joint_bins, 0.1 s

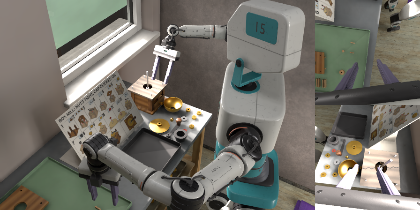R joints 82 77 -83 87 -64 76 -66, 475 -386 162, 15 48 -87, 95 -31 -1, 64. L joints 124 62 -121 91 -75 90 -67, 470 400 227, 0 0 -100, -100 3 0, 64. Torso joints 377. Base. Camera 137 1009 1215, 18 -74 -65, -97 -24 0

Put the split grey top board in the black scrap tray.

128 128 128 128 128 128 128 127 128 128 128 128 128 128 128 127 128 128 128 128
